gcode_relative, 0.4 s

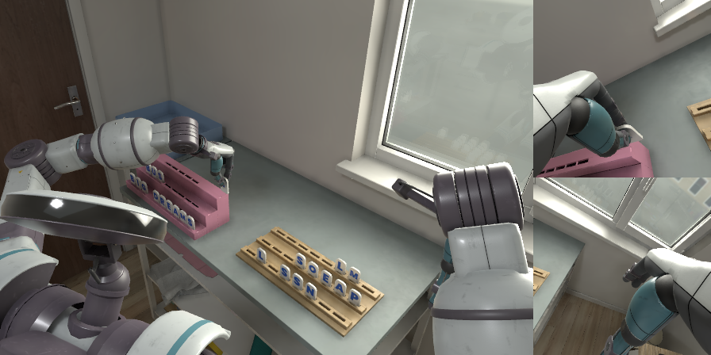R 379 -579 1247, 1 0 -100, 87 -50 1, 119, tips 21 -14 152, 30 130 154, 6 130 155. L 774 105 1028, 10 -2 -100, -99 14 -10, 0, tips 21 -46 152, 25 -66 155, 9 -56 79. Camera -183 -473 1738, 77 34 -53, 41 -91 1

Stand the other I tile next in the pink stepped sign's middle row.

T2 G91 G1 X18.9 Y111.9 Z-2.6
